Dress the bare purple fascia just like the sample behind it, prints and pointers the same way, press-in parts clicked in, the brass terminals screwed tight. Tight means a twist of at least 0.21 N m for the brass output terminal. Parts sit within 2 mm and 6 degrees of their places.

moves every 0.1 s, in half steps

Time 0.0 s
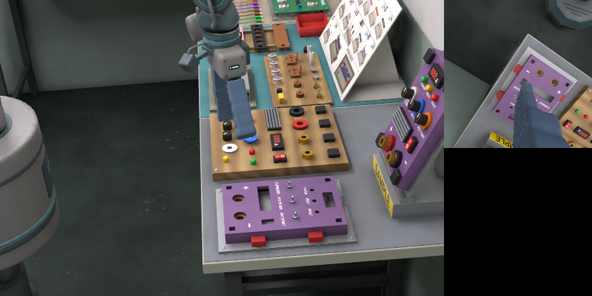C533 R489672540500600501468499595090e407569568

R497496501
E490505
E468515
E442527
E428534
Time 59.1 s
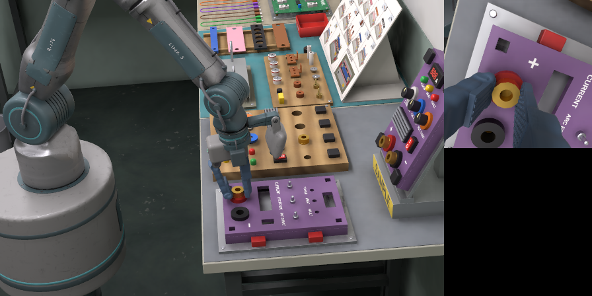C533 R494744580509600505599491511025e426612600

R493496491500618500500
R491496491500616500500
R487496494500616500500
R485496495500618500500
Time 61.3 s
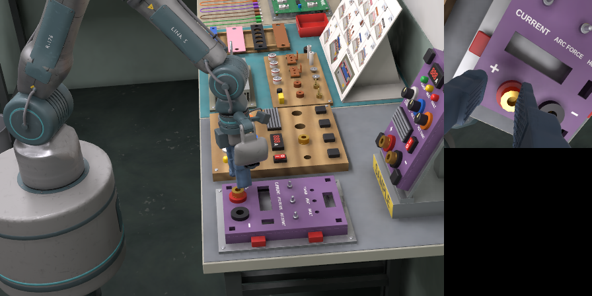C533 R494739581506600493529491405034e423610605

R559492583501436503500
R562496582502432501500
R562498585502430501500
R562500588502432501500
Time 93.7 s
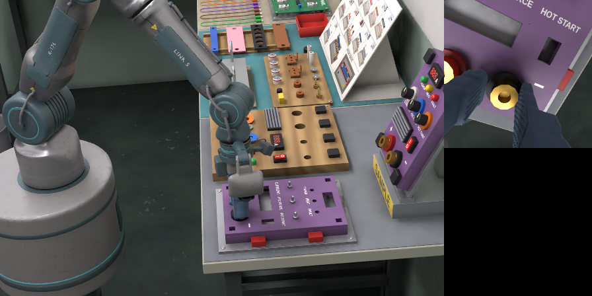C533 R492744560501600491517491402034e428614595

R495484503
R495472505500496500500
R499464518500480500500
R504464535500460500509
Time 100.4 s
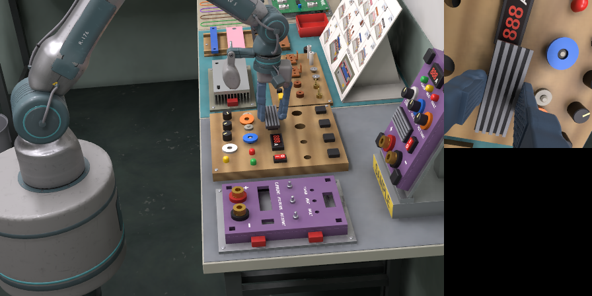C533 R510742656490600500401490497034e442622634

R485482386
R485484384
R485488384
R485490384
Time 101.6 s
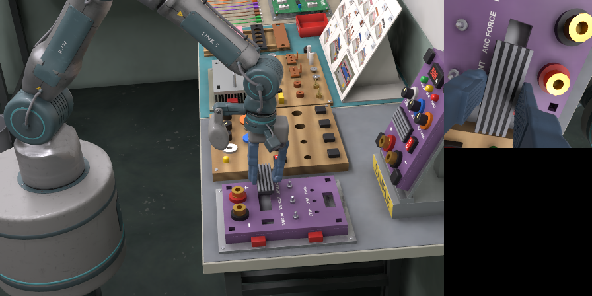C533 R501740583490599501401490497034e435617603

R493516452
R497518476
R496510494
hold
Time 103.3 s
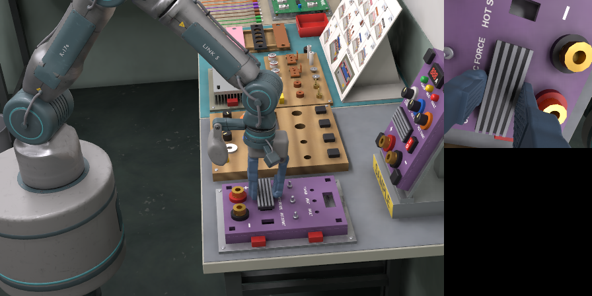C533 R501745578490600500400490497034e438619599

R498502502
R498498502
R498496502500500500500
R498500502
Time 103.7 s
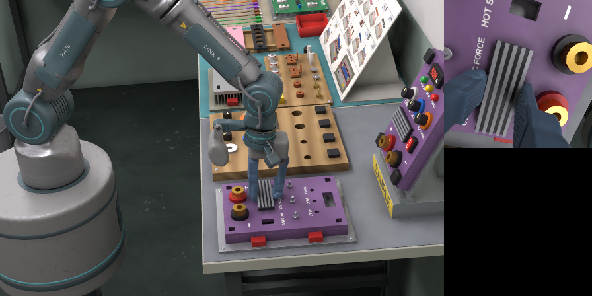C533 R501746578490600500401490497034e438620599

R498506502
R498514502
R498520502
R498522502
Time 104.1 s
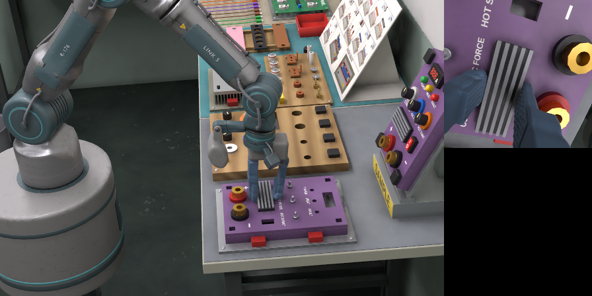C533 R501747578491600500400491497034e439620599

R498522502
hold
hold
R498506502
R498494502
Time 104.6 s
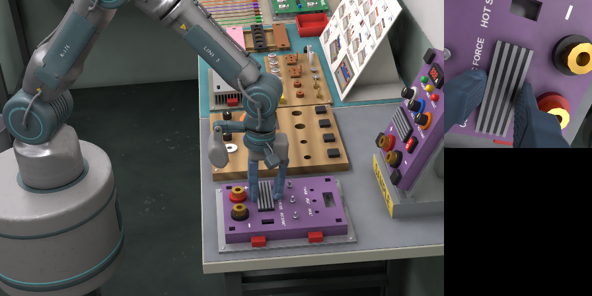C533 R501747578490600500401490497034e439620599

R498490502
hold
R498492502
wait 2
R498496502
R498498502500500500510
R498498502500500500505
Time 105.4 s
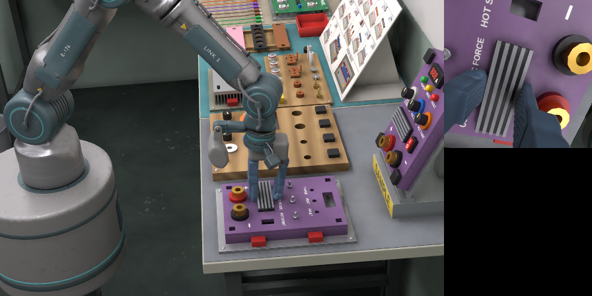C533 R501747578490600500401490497034e438620599

hold
hold
hold
hold
R498488502
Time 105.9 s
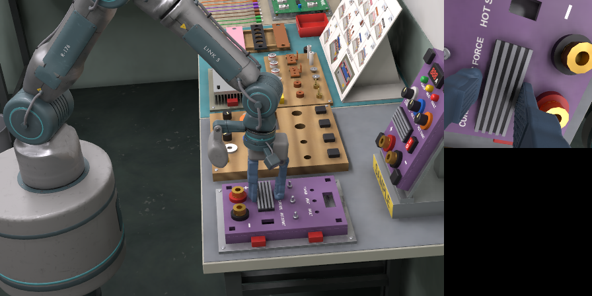C533 R501746578490600500401490497040e438620599

R498478504
R502466518
R507462536
R516468562500500502500
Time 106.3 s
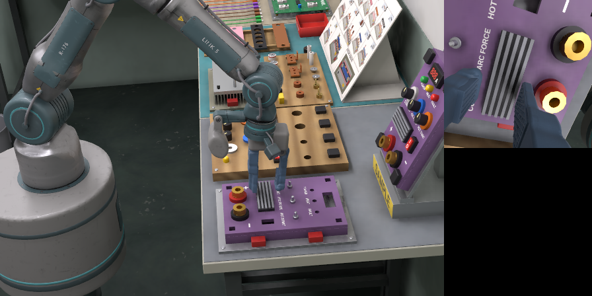C533 R502741582490600500401490497040e436618602

R522478583
R526490597
R528496599
R526504597
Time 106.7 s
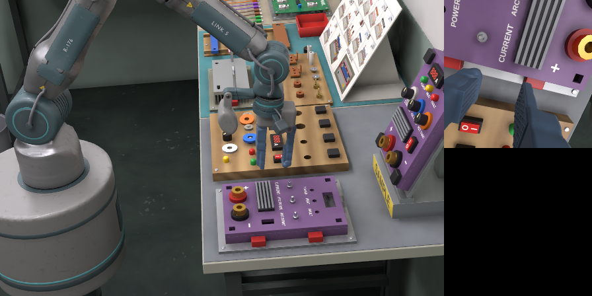C533 R507738598489599499401489497040e438618610

R524510593502498500500
R520516577
R514520558
R509520534
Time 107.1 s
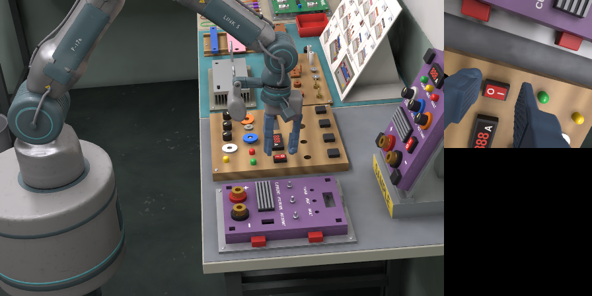C533 R512742616489599499401489496040e443621616

R503516518500500500500
R500508506
hold
hold
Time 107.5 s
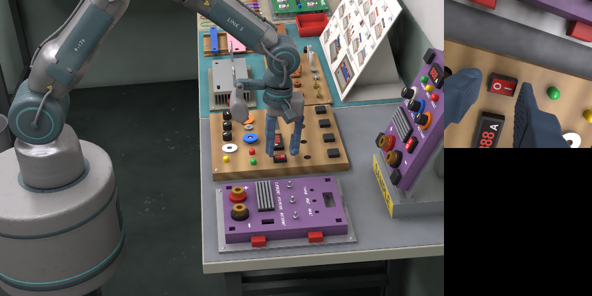C533 R513744619488599499401488496040e444623618

hold
R496506500
R496514502502502500500
R496520502
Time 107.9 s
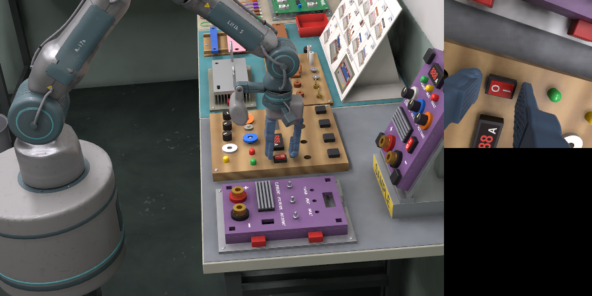C533 R512746619488599500401488497040e445623617

R498518502500500500500
R500514502
R502508502
hold
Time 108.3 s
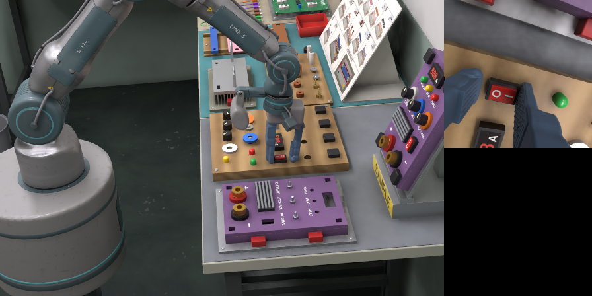C533 R513749619488599500401488497039e447625618

R500500500500500500482
hold
hold
hold
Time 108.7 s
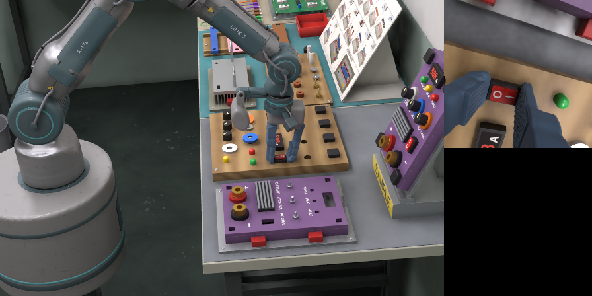C533 R513749619488599500401488497031e447625617

hold
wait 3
R496488500
R496476500500504500500
R496466490500516500500
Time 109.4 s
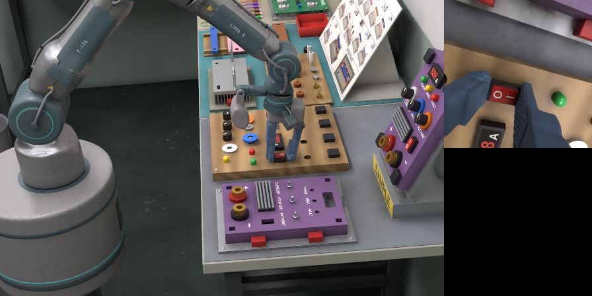C533 R513748619488599500401488497030e446624617

R496464478500534500500
R497470464500554500500
R496478456500566500500
R494484452500574500500
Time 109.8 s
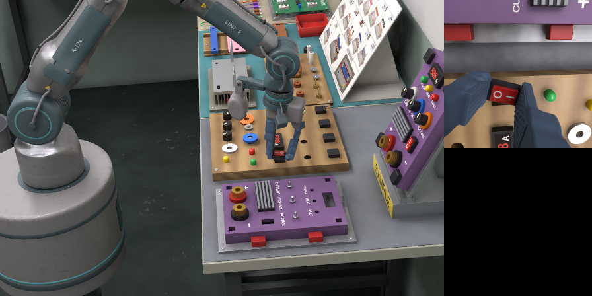C533 R513742612489599504406488532030e443622613

R494486451499576498500
R494486449499576498500
R496488449500576500500
R496490449500576500500
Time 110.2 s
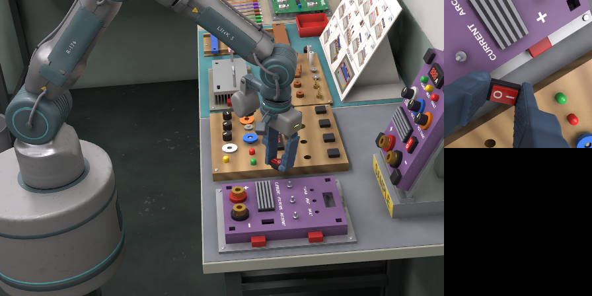C533 R512740601493599509437488577030e440620607

R496492451498576499500
R495492450498576499500
R495492450500578500500
R495494449500578500500
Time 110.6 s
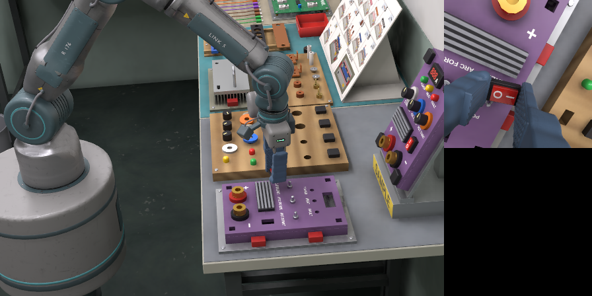C533 R512739592498599512480488597030e438619602

R496496449498576500500
R497496448498576498500
R496496448500576498500
R494496447499578498500
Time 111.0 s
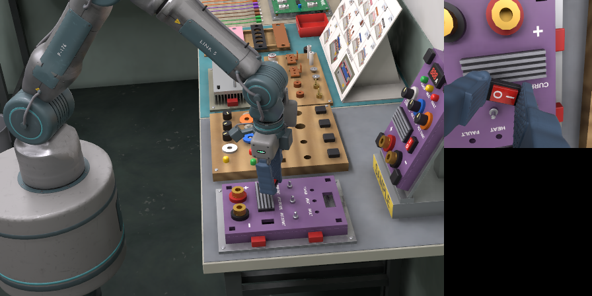C533 R511738580505599511542488590030e435618597

R495498447500578500500
R496500450500576500500
R496502447499576499500
R495502448498576499500
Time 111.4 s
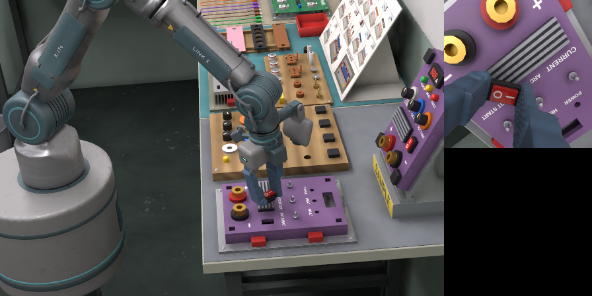C533 R511739569510599507583488554030e434618594

R494504451498572499500
R495508458498562499500
R496510467498550499500
R498514479498534500500
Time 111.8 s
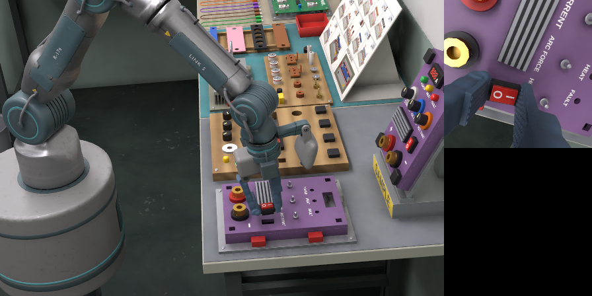C533 R510741559512599502599488512030e434619591

R497514490500518500500
R496508496
R496500498500502500500
hold
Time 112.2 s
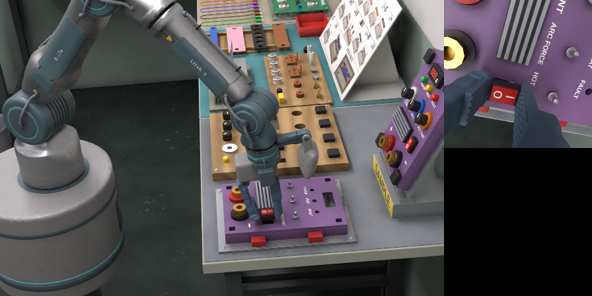C533 R510743558512599501599488503030e435620590

hold
R500500500
R500504498502500498500
R500508498
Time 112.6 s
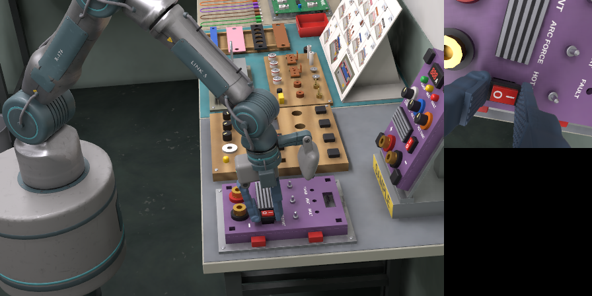C533 R510744557512599502599488503030e435620589

R498510500
hold
hold
R496504504
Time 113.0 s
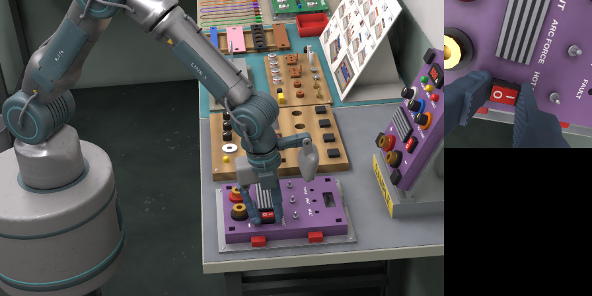C533 R510745557512599502599487503030e436621589

R494504506
R494502506502500500500
hold
R496496504
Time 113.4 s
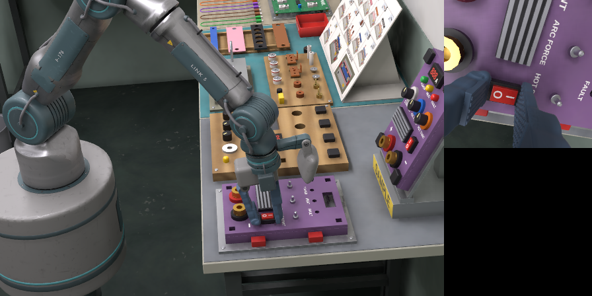C533 R510746557513599502599487503030e436621589

R496496502
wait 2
R498500502
R500506502
R500514502
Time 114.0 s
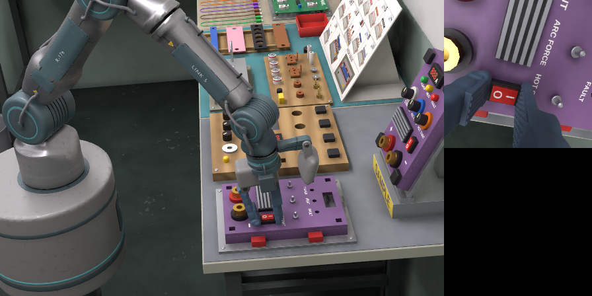C533 R510746557512599502599488503030e436621588

R498518502
R498520502
hold
hold
R498506502
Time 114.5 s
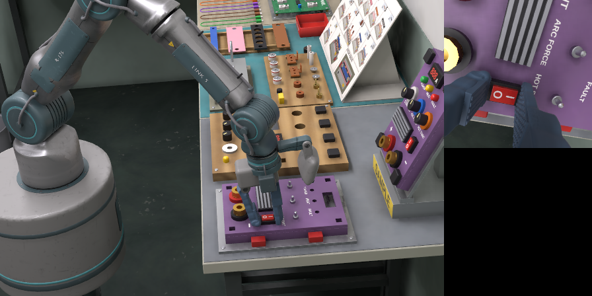C533 R510746557512599502599488502030e437622588

R498494502
R498492502
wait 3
R498494502
hold
hold
R498496502
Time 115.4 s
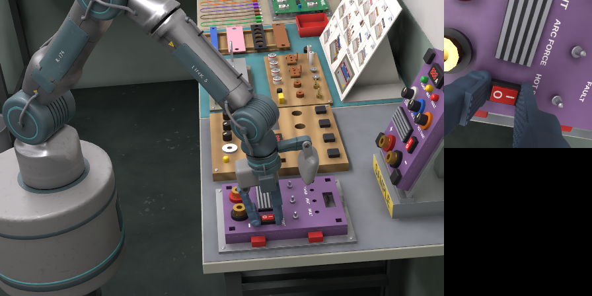C533 R510746557512599502599488502031e436621589

R498496502500500500510
R498498502500500500505
R498498502
hold
hold
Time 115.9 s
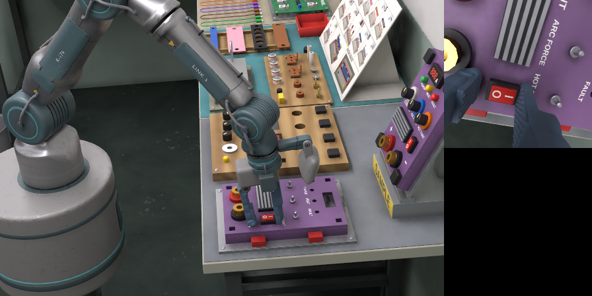C533 R510746557512599502599488502040e437621589

hold
hold
hold
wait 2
R498488500
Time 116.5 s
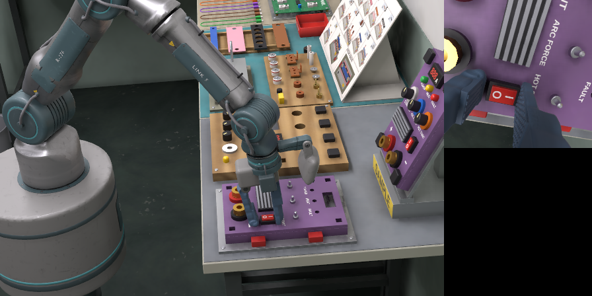C533 R510746557512599502599488502036e437621589

R500474504
R496458516
R491452536500500500508
R483460564
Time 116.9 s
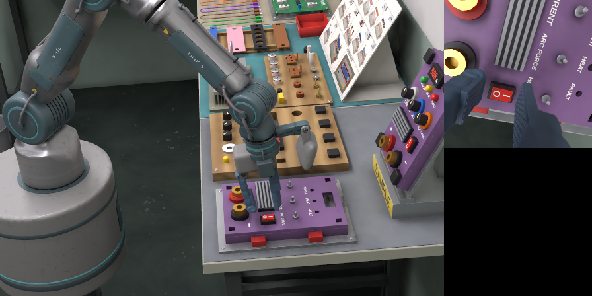C533 R509739562512599502599488502036e433618592

R478472590500500502500
R474482603500500504500
R474488607
R474494607500498502500
